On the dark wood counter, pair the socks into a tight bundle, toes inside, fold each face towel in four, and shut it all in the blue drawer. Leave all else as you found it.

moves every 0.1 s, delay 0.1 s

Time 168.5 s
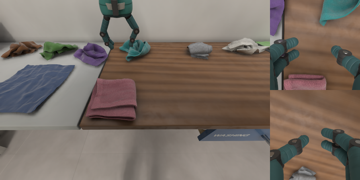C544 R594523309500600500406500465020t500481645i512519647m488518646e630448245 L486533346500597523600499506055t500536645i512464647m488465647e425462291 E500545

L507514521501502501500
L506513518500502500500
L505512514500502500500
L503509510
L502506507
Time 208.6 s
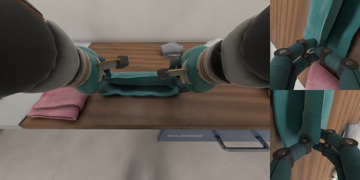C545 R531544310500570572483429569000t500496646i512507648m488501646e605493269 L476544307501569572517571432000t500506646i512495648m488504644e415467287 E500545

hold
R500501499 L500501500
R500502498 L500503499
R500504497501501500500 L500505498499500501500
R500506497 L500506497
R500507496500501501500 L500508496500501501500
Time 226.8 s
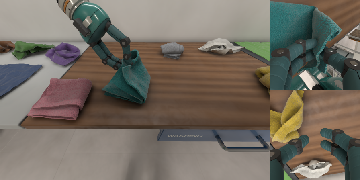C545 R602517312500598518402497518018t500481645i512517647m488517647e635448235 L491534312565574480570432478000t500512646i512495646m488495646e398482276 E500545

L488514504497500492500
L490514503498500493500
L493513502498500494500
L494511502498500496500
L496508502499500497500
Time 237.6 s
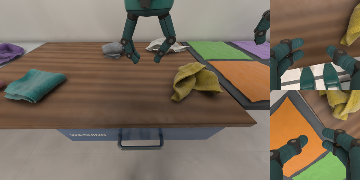C545 R582522318485598513420480556023t500479645i512520647m488520647e628457246 L505532311505600499597495476038t500528645i512473647m488473647e428465294 E500545

R484506506497513507500 L522506486501505504500
R485506506497513508500 L521506488500504503500
R486507506497513508500 L519508489500504502500
R486508506496513507500 L518508489500504500500
R486509506495512507500 L517508490500504500500
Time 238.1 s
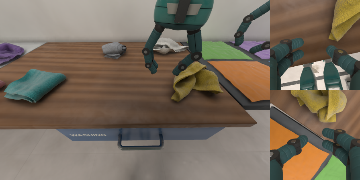C545 R574526322474596513439474575023t500479645i512520647m488520647e627462250 L516536304499600500595500467038t500528645i512473647m488473647e442466294 E500545

R486511507495512508500 L516508491500503500500
R487512507496512508500 L515509492500503500500
R488513507496512507500 L514510493500503500500
R489512506496511507500 L512509494500503500500
R491511505496509506500e497506505 L509508495500503499500
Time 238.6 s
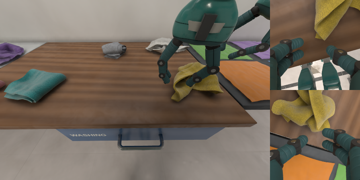C545 R566532326464592511462474589023t500479645i512520647m488520647e624467254 L524541300499600500592501462038t500528645i512473647m488473647e451469293 E500545

R493510505497508505500 L507506497500503499500
R494508505498506504500 L506506497
R495505503498505503500 L504504498500501500500
R497504501499503502500 L502503499500501500500
hold
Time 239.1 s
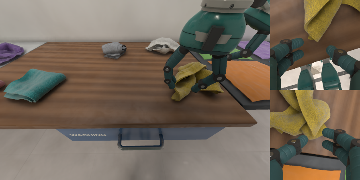C545 R563536328458590512475476594023t500479645i512520647m488520647e623471256 L527543298500600500591500458038t500528645i512473647m488473647e454471292 E500545

hold
R500500500500500500500
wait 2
R499501500 L500501500
R499502500 L500503500
R498504500 L500505500
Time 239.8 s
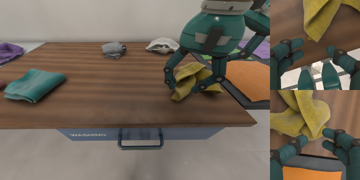C545 R562537328457590512476476594023t500479645i512520647m488520647e623471256 L528544298500600500591500458038t500528645i512473647m488473647e454472292 E500545

R497506501 L500507501
R497507501 L499509501
R497508500 L499510501
R496508500 L500510501501500500500
R495508500 L500510501
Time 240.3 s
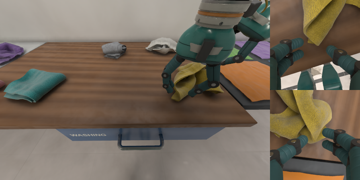C545 R560541328457590512476476594023t500479645i512520647m488520647e622474257 L527549298500600500591500458038t500528645i512473647m488473647e455474292 E500545

R496508500 L499510501
R496508500 L499510501
R496508500 L499510501
R497507500 L500508501
R498506500 L500507500
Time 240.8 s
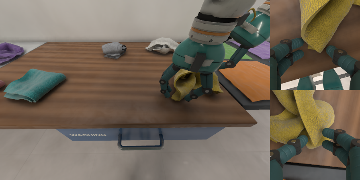C545 R558545328457590512476476594023t500479645i512520647m488520647e621476258 L527554299500600500591500458038t500528645i512473647m488473647e455477291 E500545

R498505501 L500505500
R498503501 L500504500
R499502500 L500503501
hold
hold
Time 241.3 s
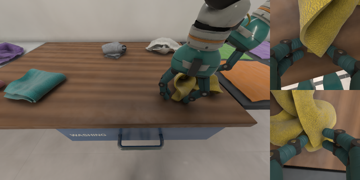C545 R558547328457590512476476594023t500479645i512520647m488520647e620477259 L527556299500600500591500458038t500528645i512473647m488473647e455478291 E500545

hold
Rt500505500i500495500m500495500 Lt500495500i500505500m500506500
hold
Rt500505500i500495500m500495500 Li500505500
Rt500505500i500495500m500495500 Lt500495500i500505500m500506500
Rt500505500i500495500m500495500 Lt500495500i500505500m500506500
Rt500505500i500495500m500495500 Li500505500m500506500
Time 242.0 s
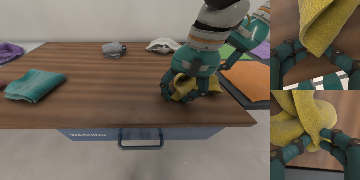C545 R558547328457590512476476594013t500485645i512515647m488515647e620477259 L527556299500600500591500458027t500523645i512478647m488479647e455478291 E500545

Rt500505500i500494500m500495500 Lt500495500i500505500m500506500
Rt500505500i500494500m500495500 Lt500495500i500505500m500506500
Rt500505500i500494500m500495500 Li500505500m500506500
Rt500506500i500494500m500495500 Lt500495500i500505500m500506500
Rt500506499i500493499m500494499 Lt500495500i500506500m500506500
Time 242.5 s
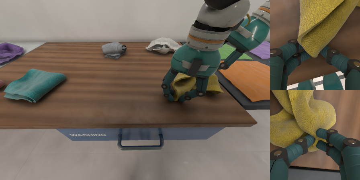C545 R558547328457590512476476594001t500491646i512509647m488508647e620477259 L527556299500600500591500458012t500516645i512485647m488487647e455478291 E500545

Rt500507499i500492499m500494499 Lt500495500i500506499m500506499
Rt500506497i500494497m500496498 Lt500495500i500507499m500506499
Rt500513494i500489495m500491496 Lt500495500i500506499m500506499
Rt500519490i500484492m500486493 Lt500495500i500506500m500506500
Rt500521490i500483492m500484493 Lt500499499i500507499m500506499
Rt500520490 Li500507499
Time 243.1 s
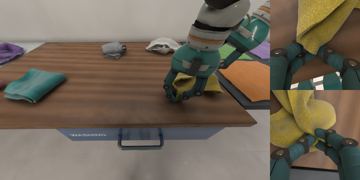C545 R558547328457590512476476594000t500492647i512507648m488506647e620477259 L527556299500600500591500458001t500511647i512491648m488494648e455478291 E500545

Li500509498
Lt500490497i500507497m500507497
Lt500484494i500510495m500511495
Lt500479490i500514492m500515492
hold
Lt500481491
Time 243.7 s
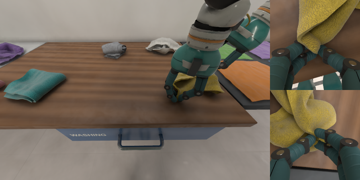C545 R558547328457590512476476594000t500493647i512507648m488505647e620477259 L527556299500600500591500458000t500510646i512493648m488497647e455478291 E500545

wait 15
R500497500 L499497500
R500493499501501499500 L497492501501501500500
R499487499502501498500 L495486502502503500500
R499483499502501497500 L494482502503503500500
R499480498503501497500 L492477504503504501500
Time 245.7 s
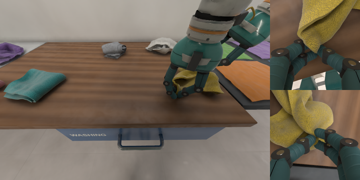C545 R558543328459590514476475594000t500493647i512507648m488505647e621475258 L525552300500600503590501456000t500509646i512493648m488497647e454476292 E500545

R499477498504500496500 L491474505503505501500
R499477498503500496500 L489474505504505500500
R499478499503501496500e501484499 L488475506504505500500
R497479499504501495500 L488476507505505501500
R497480500505500495500 L487477507506506502500
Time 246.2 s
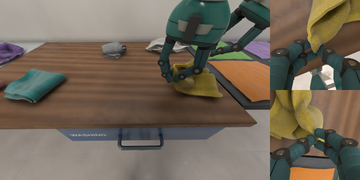C545 R557531327466592520476470592000t500493647i512507648m488505647e623468257 L520538303500600510585505448000t500509646i512493648m488497647e447467294 E500545

R496483499506500495500 L486479507506507502500
R493482500507500495500 L485478509506507502500
R490482500507500494500 L484478510507507502500
R489483500506500494500 L483479510507507503500
R488484500506500495500 L482480511507507503500
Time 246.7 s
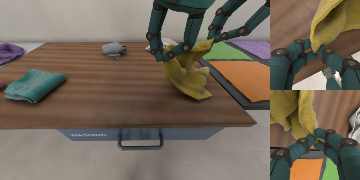C545 R554521327476592532472462588000t500493647i512507648m488505647e622462257 L512526308499597522578515439000t500509646i512493648m488497647e440457295 E500545

R487485501507500495500 L482481511507507502500
R486484501507500494500 L482481511507507502500
R486485500506500494500 L481480512507507502500
R485485500506500494500 L480481511507507502500
R485485501507500494500 L481481511507507503500
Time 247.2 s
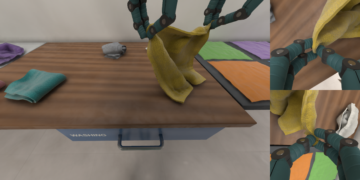C545 R547512328486589543468455583000t500493647i512507648m488505647e619460262 L502516314499594535568526432000t500509646i512492648m488497647e430449293 E500545

R485485501506500495500 L481481511506507503500
R487485501505500496500 L480482510506506503500
R486484501504500497500 L480482509506505502500
R486484501504500497500 L480482509505504503500
R485485501504500497500 L480482510505504503500t500484492
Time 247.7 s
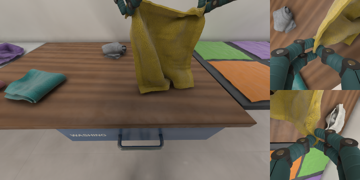C545 R539504329493585551464450579000t500493647i512507648m488505647e613458269 L491505320499589546559538428000t500508645i512493648m488498647e419442290 E500545

R484485502503500497500 L480483510505504503500
R484485502503499497500e485490512 L479483509505504503500
R484485502503499498500 L478482509505504503500
R483485501503500498500 L478482509505504502500
R483486501503500497500 L479484508505504502500
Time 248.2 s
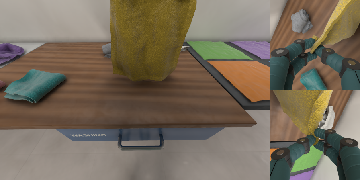C545 R530495330496582557461447575000t500493647i512507648m488505647e605454275 L480496326499584554551547428000t500508645i512493648m488498647e408437285 E500545

R484487502503500497500 L480486508504504503500
R486488502503500498500 L482487507504504503500m500513494
R489490502503500499500 L485489505503503502500
R491492501502500499500 L488492504503502501500
R493495501501499499500 L491494503502501501500
